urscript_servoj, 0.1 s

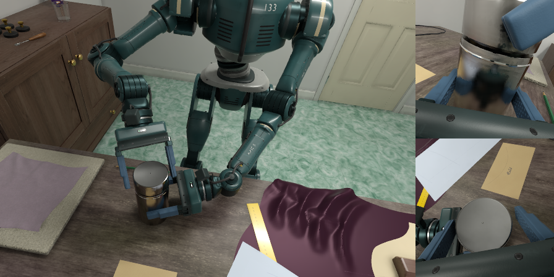R joints 53 42 -51 94 -124 58 11, 614 -170 149, 61 36 -70, 52 -86 1, 95. L joints 48 -15 -28 25 -69 42 -107, 614 -176 62, 37 -92 -10, -93 -37 1, 79. Torso joints 375. Camera 977 -31 613, -75 -4 -66, -13 99 9
servoj([0.9323, 0.7268, -0.8940, 1.6478, -2.1686, 1.0200, 0.1861]) # right
rq_move(35) # right
servoj([0.8318, -0.2634, -0.4893, 0.4445, -1.2129, 0.7326, -1.8642]) # left
rq_move(72) # left
set_torso([0.375])

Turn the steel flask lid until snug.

servoj([0.9625, 0.7193, -0.8589, 1.4747, -1.7679, 1.0287, -0.3925]) # right
servoj([0.8339, -0.2643, -0.4892, 0.4410, -1.2127, 0.7318, -1.8635]) # left
rq_move(95) # left
